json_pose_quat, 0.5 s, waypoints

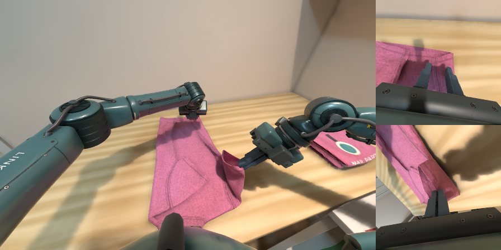R 327 -186 881, 8 55 -83, -31 -78 -55, 3. L 638 -77 834, 57 -7 -82, -10 -100 1, 31. Base. Camera 115 -8 1203, 78 -7 -63, -9 -100 0
{"right": {"position": [0.327, -0.186, 0.881], "rotation": [0.292, -0.943, 0.162, 0.006], "gripper": 0.003}, "left": {"position": [0.638, -0.077, 0.834], "rotation": [0.021, 0.953, -0.043, 0.299], "gripper": 0.031}, "base": [0.000, 0.000, 0.000]}

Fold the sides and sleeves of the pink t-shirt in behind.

{"right": {"gripper": 0.005}, "left": {"position": [0.651, -0.078, 0.818], "rotation": [0.021, 0.953, -0.043, 0.301]}}
